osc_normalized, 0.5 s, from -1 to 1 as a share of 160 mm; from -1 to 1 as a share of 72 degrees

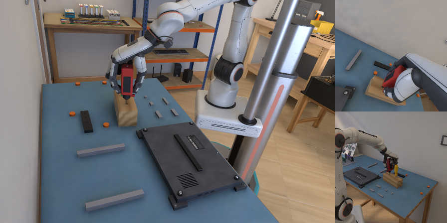R 483 371 940, 0 0 -100, 97 25 0, 35, tips 22 37 176, 33 93 178, 8 93 177, -14 57 86, -30 57 78. Base. Camera 294 1148 1345, 3 -85 -52, -99 -11 13

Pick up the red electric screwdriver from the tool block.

[-0.002, 0.001, 0.076, 0.000, 0.000, 0.000, 0.70, 0.000, 0.000, 0.000, 0.000, 0.000, 0.000, 0.000, 0.000, 0.000, 0.003, 0.007, -0.023, -0.006, 0.010, -0.028, 0.000, 0.000, 0.000]
